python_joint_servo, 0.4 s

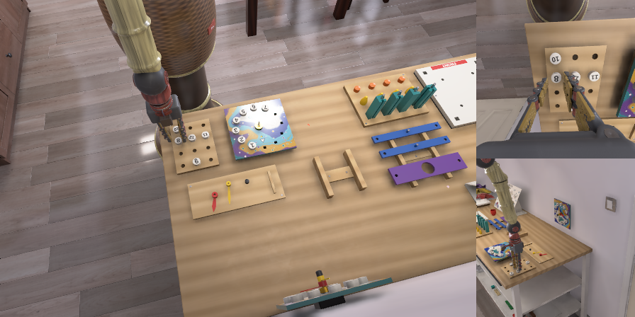R joints 65 31 48 92 2 9 -10, 224 -410 50, 0 0 -100, 83 55 0, 35. Torso joints 414. Base. Camera 617 -806 884, -18 41 -89, 94 34 -3
arm.servo_j([1.133, 0.540, 0.843, 1.597, 0.033, 0.160, -0.180])
arm.gripper.move(0.035)
torso.move(0.414)
base.move(0.000, 0.000, 0.000)

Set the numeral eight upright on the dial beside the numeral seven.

arm.servo_j([1.134, 0.545, 0.844, 1.594, 0.016, 0.153, -0.165])
